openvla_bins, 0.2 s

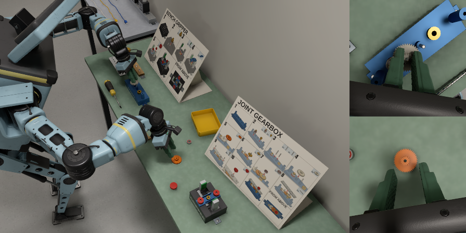R -13 140 1390, 36 70 62, -21 71 -67, 33. L -201 -184 1677, 31 74 60, -38 68 -63, 12. Base. Camera 1184, 0 -68 -74

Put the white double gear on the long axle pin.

128 128 128 128 128 128 77 128 132 133 128 128 128 0 128 128 128
